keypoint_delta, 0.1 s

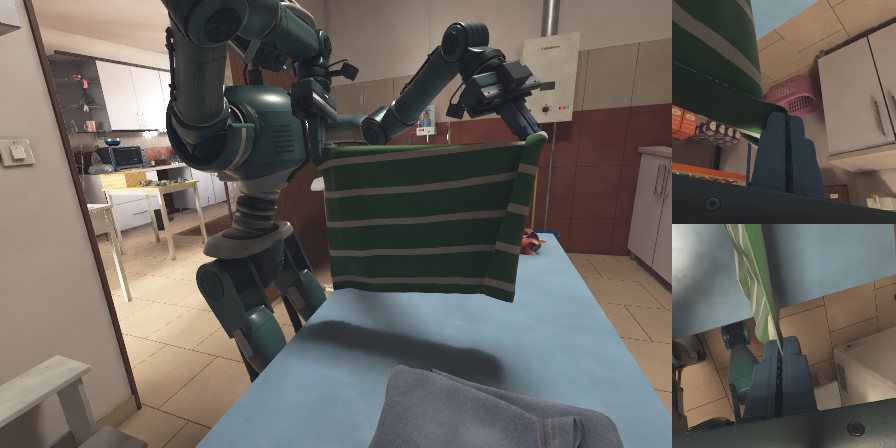R -38 27 660, -2 95 -32, -38 -31 -87, 2. L 300 26 528, 32 79 -52, 93 -16 33, 2. Base. Camera 1172, -2 25 97, 100 8 0

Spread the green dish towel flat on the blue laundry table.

R500500500498498496501501504 L500500500496501498504499501 B500500500
